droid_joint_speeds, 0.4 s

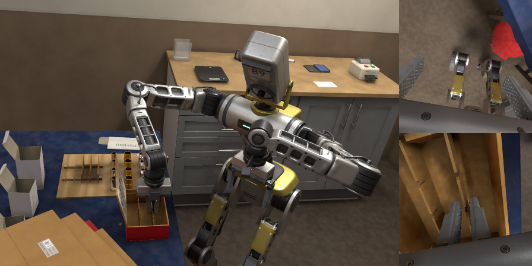R joints 102 39 -117 105 -85 69 16, 430 -163 49, 0 0 -100, -73 68 0, 13. L joints 111 42 -85 110 -68 102 -109, 376 148 263, 0 0 -100, 0 -100 0, 110. Torso joints 364. Base. Camera 1248 521 995, -72 -47 -50, -59 80 11

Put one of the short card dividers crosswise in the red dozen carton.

[0.04, 0.01, 0.02, 0.02, 0.03, 0.04, 0.00, 0.87, 0.00, 0.00, 0.00, 0.00, 0.00, 0.00, 0.00, 0.00, 0.000, 0.000, 0.000, 0.000]
